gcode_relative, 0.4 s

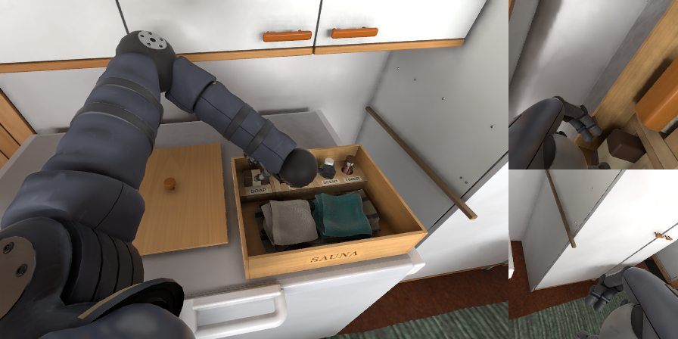R 436 -296 233, 0 0 -100, 100 0 0, 32, tips 15 23 124, 24 70 125, 6 71 125, -10 40 66, -21 39 60. L 484 316 91, -6 45 -89, -71 -65 -28, 34, tips 15 -22 125, 24 -71 125, 6 -71 125, -10 -41 62, -21 -39 57. Base. Head 37 45. Camera 117 49 544, 56 43 -71, 60 -80 0

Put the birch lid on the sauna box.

T1 G91 G1 X-0.1 Y-0.4 Z-0.1 A0.0 B0.0 C0.0 S32.7
T2 G91 G1 X-1.0 Y3.0 Z29.3 A-3.2 B1.4 C-11.2 S33.6
T2 M100 (ring) 0.0 0.0 2.6
T2 M100 (little) 0.3 -0.3 1.7
